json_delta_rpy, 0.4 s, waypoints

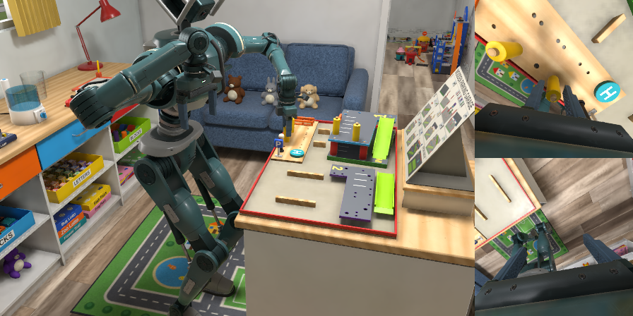R 239 -313 347, 0 -1 -100, -19 -98 1, 110. L 294 292 62, 0 -1 -100, 59 -80 1, 38. Base. Camera 812 -1291 800, -38 80 -46, 91 41 -3

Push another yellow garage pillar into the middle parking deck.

{"right": {"position": {"x": -0.2, "y": 0.2, "z": 0.0}}, "left": {"position": {"x": 0.0, "y": -0.1, "z": 0.1}, "grip": 0.00}, "base": {"forward": -0.1, "left": 0.2, "turn_left": 0.0}}
